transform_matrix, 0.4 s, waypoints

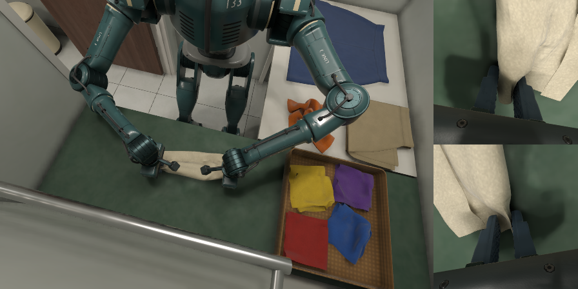R 486 -120 796, 1 0 -100, 100 3 1, 16. L 474 139 795, -1 0 -100, -100 -2 1, 19. Base. Camera 638 89 1530, -36 -2 -93, -17 99 5
right matrix: -0.026 1.000 0.007 0.486 1.000 0.026 0.001 -0.120 0.001 0.007 -1.000 0.796; gripper: 0.016
left matrix: 0.024 -1.000 -0.013 0.474 -1.000 -0.024 0.003 0.139 -0.003 0.013 -1.000 0.795; gripper: 0.019
base: 0.000 0.000 0.000

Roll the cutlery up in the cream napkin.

right matrix: -0.029 1.000 0.010 0.486 1.000 0.029 0.001 -0.121 0.001 0.010 -1.000 0.796; gripper: 0.013
left matrix: 0.024 -1.000 -0.012 0.474 -1.000 -0.024 0.005 0.139 -0.005 0.012 -1.000 0.794; gripper: 0.014
